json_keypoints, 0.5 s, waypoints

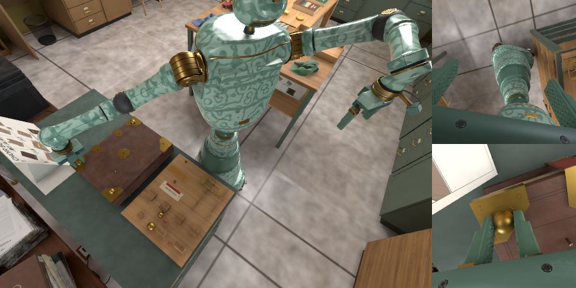R -7 -765 98, 0 0 -100, -40 92 0, 25. L 445 194 507, 0 0 -100, 0 -100 0, 110. Base. Camera 638 -447 1008, -46 29 -84, 41 91 8
{"right": {"points": [-7.1, -765.1, 218.5, 2.0, -785.6, 98.4, -15.9, -744.2, 98.5]}, "left": {"points": [444.3, 194.4, 627.3, 444.9, 129.0, 507.5, 444.9, 259.0, 507.1]}, "base": [0.0, 0.0, 0.000]}

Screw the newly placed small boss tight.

{"right": {"points": [-7.0, -765.1, 218.0, -9.0, -774.8, 98.0, -4.7, -755.2, 98.0]}, "left": {"points": [443.8, 194.6, 627.5, 444.6, 129.0, 507.8, 444.6, 259.0, 507.1]}, "base": [0.0, -0.1, 0.000]}
